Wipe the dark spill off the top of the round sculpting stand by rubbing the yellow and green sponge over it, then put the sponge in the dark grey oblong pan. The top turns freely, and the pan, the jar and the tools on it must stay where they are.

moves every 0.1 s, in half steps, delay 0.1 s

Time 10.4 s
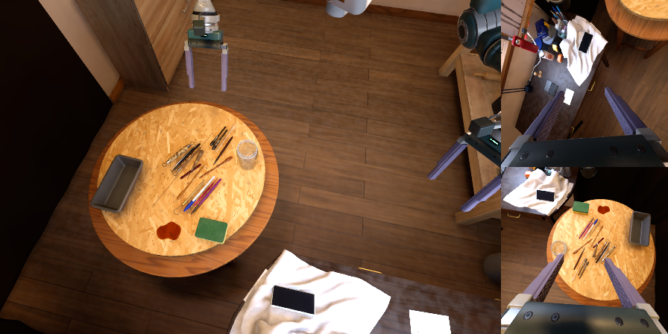C565 R470643376494587451401501514080e441547419 L605633295476589462473532591080e621590372

hold
R500494484502508499500
R499484459503522495500
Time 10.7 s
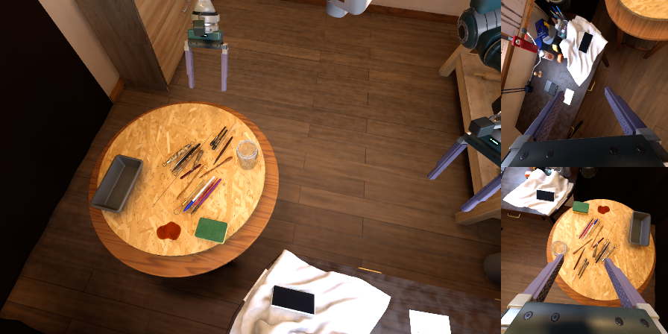C565 R470642375493587451401501516080e441547419 L605633295476589462473532591080e621590372

R498472430505540493500
R501462412505552490500
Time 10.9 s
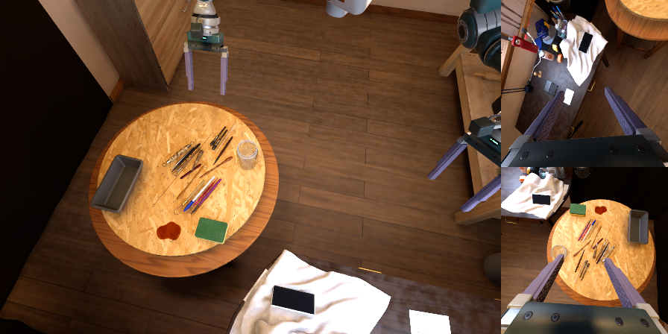C565 R469640368489588454404503529080e442549418 L605633295476589462473532591080e621590372

R504458400507558489500
R504456397507560489500
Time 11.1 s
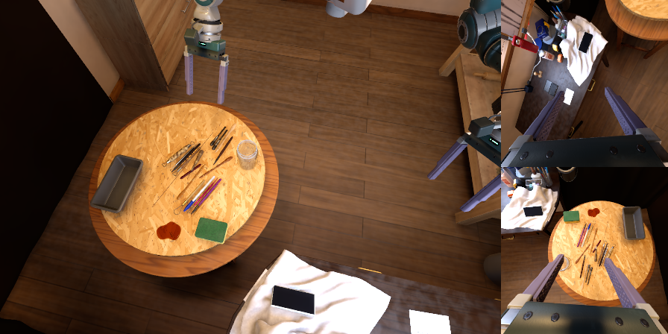C565 R469634355482590460415506552080e444557418 L605633295476589462473532591080e621591372

R507456394504562489500
R505454393501564492500
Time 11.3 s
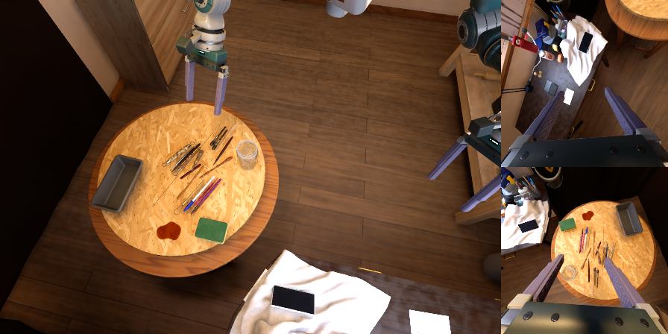C565 R470630345478591465429509569080e449570412 L605633295476589462473532591080e621591372

R504454391499564496500
R503452390499564498500
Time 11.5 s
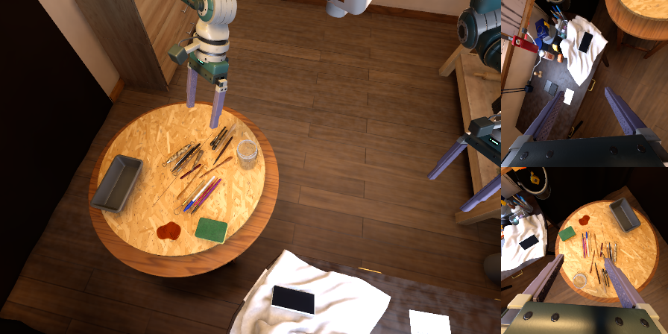C565 R470626336473592470441510580080e456580400 L605633295476589462473532591080e621591372

R504452391497564500500
R504450391494564500500
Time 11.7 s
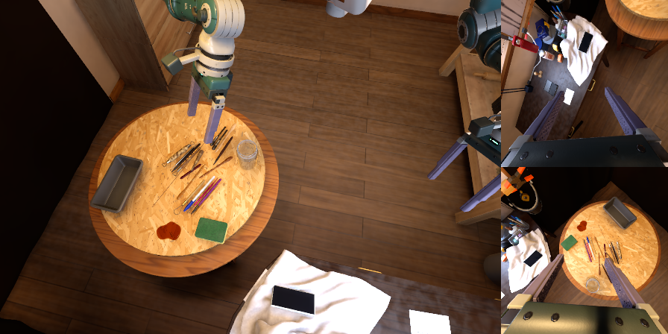C565 R471622325468592476461510591080e464583386 L605633295476589461473532591080e621591372

R504452394491562502500
R502454398491560505500
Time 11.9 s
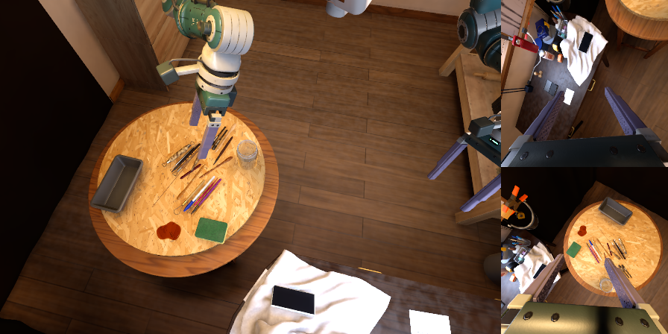C565 R472616312462591484487512598080e471581372 L605633295476589461473532591080e621591372

R501460409491552505500
R500464421490544506500
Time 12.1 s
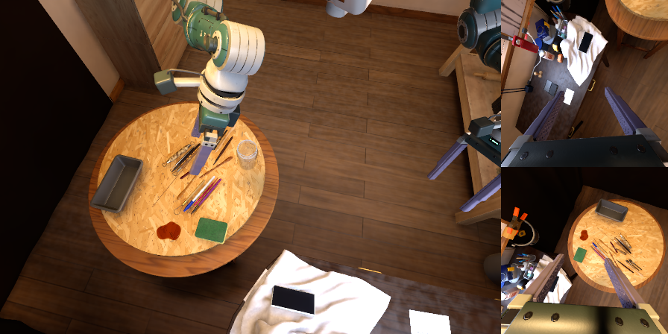C565 R472611303458590489504514599080e478575362 L605633295476589461473532591080e621591372

R498472436490536506500
R500478448491530505500
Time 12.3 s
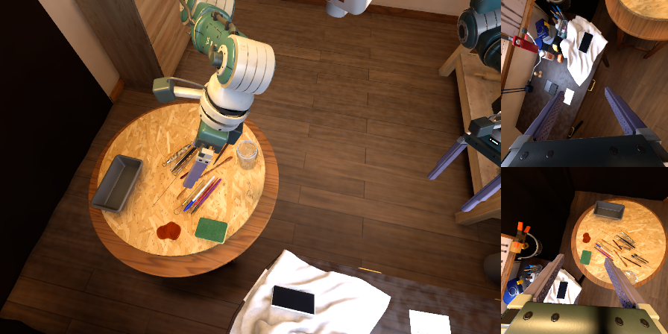C565 R472609298456589491513516598080e483570355 L605633295476589461473532591080e621591372

R497486466495520504500
R498494483
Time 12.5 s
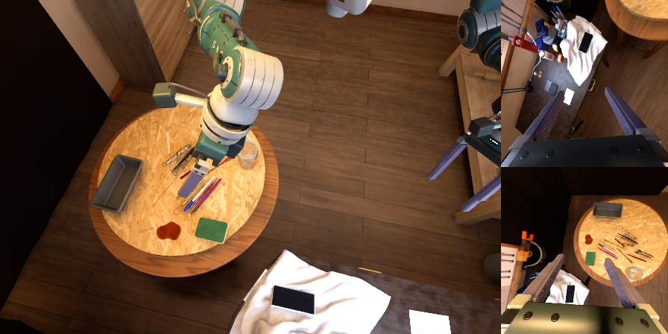C565 R472607294454588494522518596080e487565351 L605633295476589462473532591080e621591372

hold
R499502498497500500500
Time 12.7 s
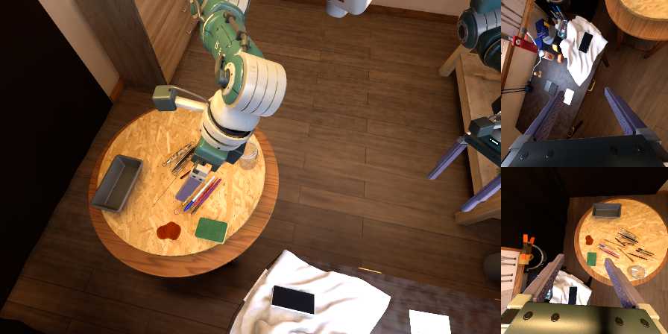C565 R472607294454588494522518596080e488564351 L605633295476589462473532591080e621591372

hold
hold
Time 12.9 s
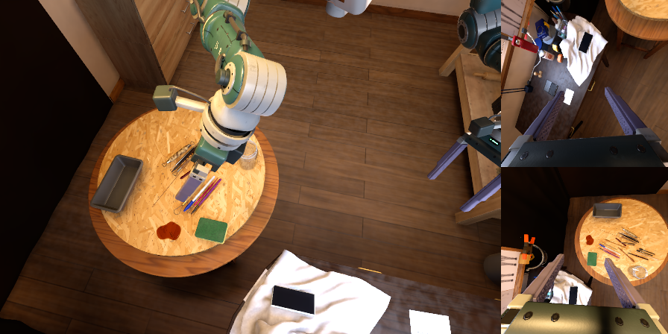C565 R472607294454588493522519596080e487565351 L605633295476589462473532591080e621590372

hold
R500504500 L500504500
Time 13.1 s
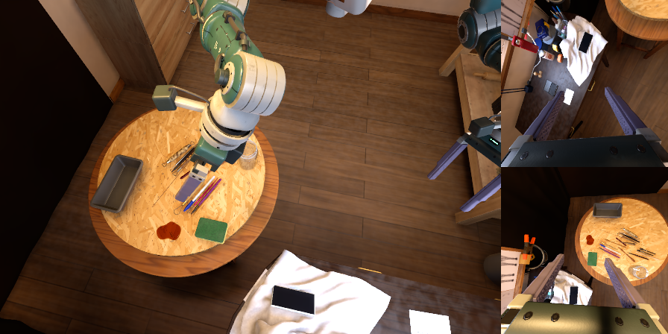C565 R472607294454588493522519596080e487565351 L605633295476589462473532591080e621590372

R500510500e501512502 L500510500e500510500
R498518501e501522502 L500520500e500520500
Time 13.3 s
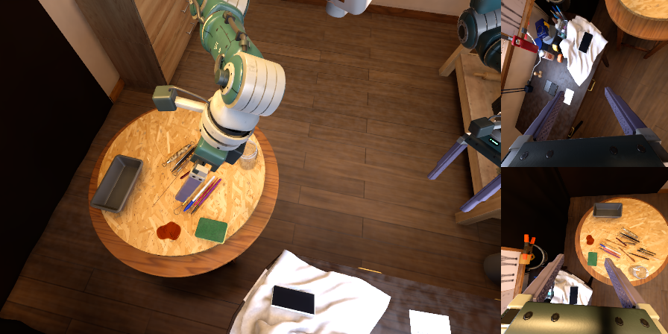C565 R472609294454588493522519596080e487565351 L605635295476589462473532591080e621591372

R500526500e500530500 L500526500e500530500
R500532500e500534500 L500532500e500534500
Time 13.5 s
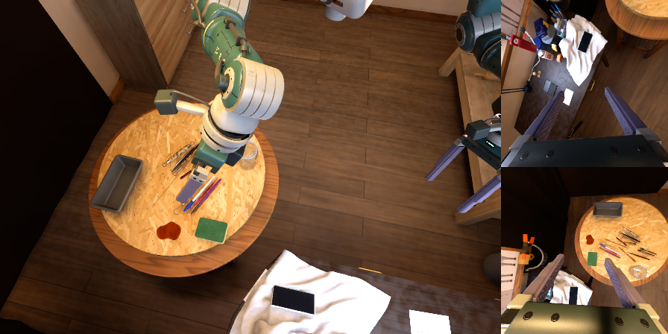C565 R472612294454588493522519596080e487568351 L605637295476589462473532591080e621594372

R500540500e500540500 L500538500e500540500
R500546500e500544500 L500546500e500544500
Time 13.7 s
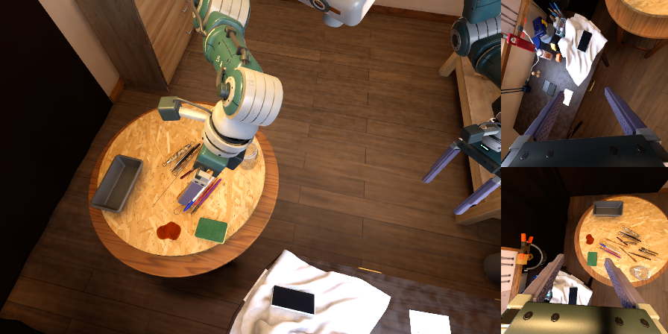C565 R472616294454588493522519596080e487572351 L605642295476589462473532591080e621598372

R500552500e500548500 L500552500e498546501
R500556500e501548502 L500556500e497546503
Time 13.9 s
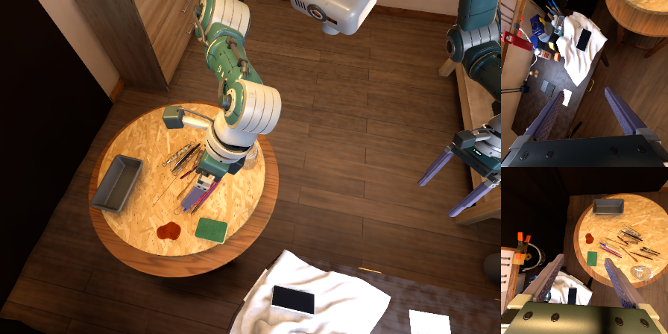C565 R472622294454588493522519596080e487577351 L605647294476589462473532591080e621603372

R500550500e501546502 L500550500e498544501
R500542500e500544500 L500544500e500544500
